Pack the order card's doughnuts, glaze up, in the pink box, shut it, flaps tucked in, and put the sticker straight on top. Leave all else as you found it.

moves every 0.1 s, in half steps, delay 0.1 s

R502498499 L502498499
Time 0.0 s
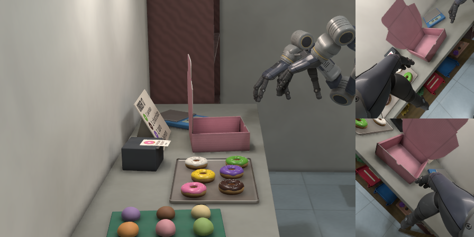C515 R585618768500600500402500482096t515488623i521606624m504606625r487607622l472604602e660620798 L593596687498600506589504455096t515512623i521394624m504394625r487393622l472396602e673577708

E510499
L503500497 E535497
L503500497 E569494
E599492
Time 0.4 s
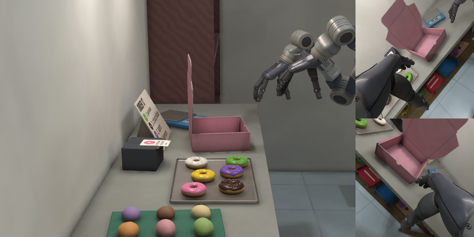C515 R585618768500600500402500482096t515488623i521606624m504606625r487607622l472604602e660620798 L593596687498600506589504455096t515512623i521394624m504394625r487393622l472396602e673577708

E617491
E616491
E597492
E564495
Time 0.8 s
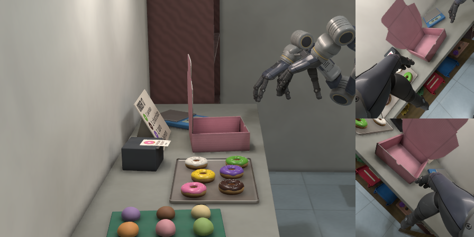C515 R585618768500600500402500482096t515488623i521606624m504606625r487607622l472604602e660620798 L593596687498600506589504455096t515512623i521394624m504394625r487393622l472396602e673577708

hold
hold
hold
hold
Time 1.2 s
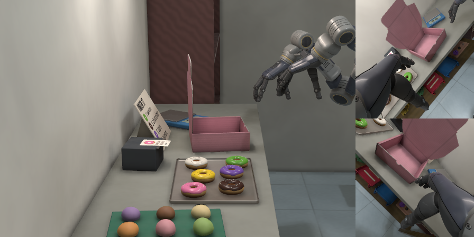C515 R585618768500600500402500482096t515488623i521606624m504606625r487607622l472604602e660620798 L593596687498600506589504455096t515512623i521394624m504394625r487393622l472396602e673577708

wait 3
R504490497e500492500 L503490499e500492500
R504476497e500478500 L503476499e500476500
R503460499e500464500 L504462497e500464500
R501454498e498458499 L504456497e498458499
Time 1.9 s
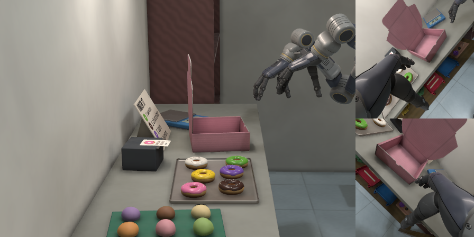C515 R585614768500600500402500482096t515488623i521606624m504606625r487607622l472604602e660615799 L593593687498600506589504455096t515512623i521394624m504394625r487393622l472396602e673573708

R501458498e501460498 L501458498e500460500
R503472499e504472497 L501470498e500470500
R503488499
hold
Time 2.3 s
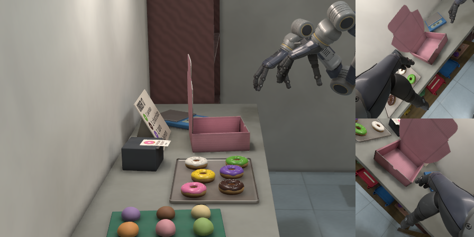C515 R585607768500600500402500482096t515488623i521606624m504606625r487607622l472604602e661609798 L593585687498600506589504455096t515512623i521394624m504394625r487393622l472396602e673566708

hold
hold
hold
hold
Li501500500r500511501l500502501
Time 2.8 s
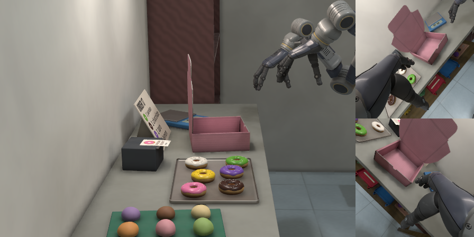C515 R585607768500600500402500482096t515488623i521606624m504606625r487607622l472604602e660609798 L593585687498600506589504455096t515512623i521394624m504394625r487393622l472396602e673566708

Li502500500m501500500r500542494l502524507
Lm502500500r502564467l506554496
Li502500500r503553448l507562468
Lr502526452l504540454
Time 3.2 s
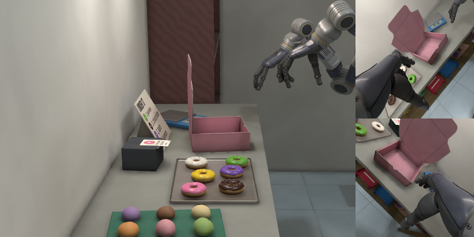C515 R585607768500600500402500482096t515488623i521606624m504606625r487607622l472604602e660609798 L593585687498600506589504455096t515512623i523395624m505394625r488448605l475435607e673566708

Ll502514464
Lr500500492
Ll501500497
Lr500499499l501500498
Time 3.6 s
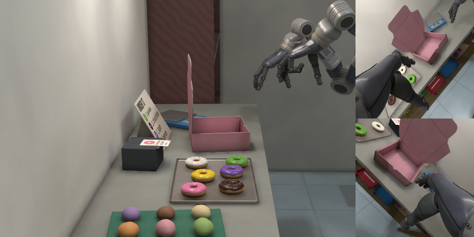C515 R585607768500600500402500482096t515488623i521606624m504606625r487607622l472604602e660609798 L593585687498600506589504455096t515512623i524395624m506394625r490460567l479462563e673566708

Ri501500500r500489501l500498501 Ll501500498
Ri502500500m501500500r500458494l502476507
Rm502500500r502436467l506446496 Ll500500498
Ri502500500m502500500r503447447l507438468
Rr502475452l504460454
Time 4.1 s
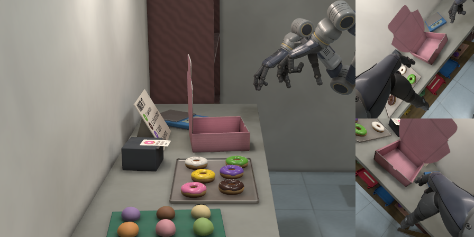C515 R585607768500600500402500482096t515488623i523605624m505606625r488552605l476565607e660609798 L593585687498600506589504455096t515512623i524395624m506394625r490460566l479462561e673566708

Rl502486464 Ll500499499
Rr500500493
Rt500501500i500499500m500499500r500500497l501501493 Lt500499500i500501500m500501500
R500496491498498504500t500509501i500492501m500491500 L501502487501498503500t500491501i500508501m500509500
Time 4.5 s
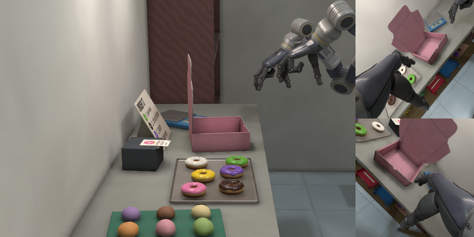C515 R585607768500600500402500482096t515488623i524605624m506606625r490540567l479538563e660609798 L593585687498600506589504455096t515512623i524395624m506394625r490460566l478461560e673566708

R495494478497494507500t500511501m500488500 L500506471501496507500t500489501m500512500
R487490458496488514500t500508501i500493501 L497514445503494512500t500492501i500507501m500505500
R477486436493482519500t500504500i500496500 L492522419507490519500t500496500i500504500m500504500
R471482425491478524500t500508501i500495500m500497500 L488526399507486523500t500492501i500505501m500504500r500500499l501500499e467518491
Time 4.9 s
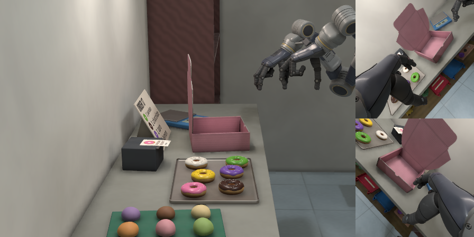C515 R581605759491600496404490474082t515498624i524596626m506595625r490540566l479539559e658612796 L591588676489599508590513459084t515502624i524404626m506403625r490460566l478461560e670569707

R470482419490476526500t500501500i500498500m501500500 L489528393506484525500t500499500i500502500m500503500l501500500e458512485
R471482420489476528500 L490528394508486526500e447518482
R471482420489474528500m500501500 L489528393507486528500e436516472
R470484424490476526500 L489528397506486525500e433516468
